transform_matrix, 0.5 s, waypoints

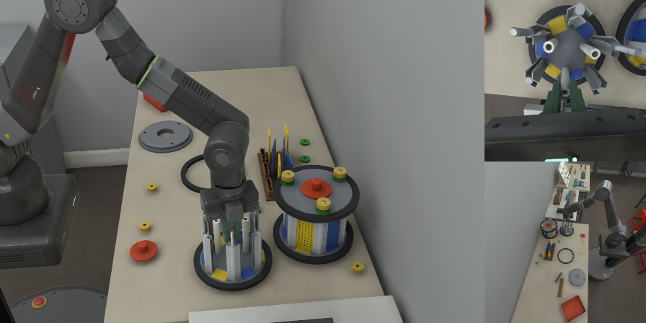R 566 -190 125, 1 1 -100, 97 23 1, 13. Base. Camera 545 -994 903, 5 81 -59, 100 -7 -2
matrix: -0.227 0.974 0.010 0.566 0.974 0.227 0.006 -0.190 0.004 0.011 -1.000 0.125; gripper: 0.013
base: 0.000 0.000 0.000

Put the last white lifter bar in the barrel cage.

matrix: -0.227 0.974 0.007 0.566 0.974 0.227 0.007 -0.190 0.005 0.009 -1.000 0.106; gripper: 0.028
base: 0.000 0.000 -0.001
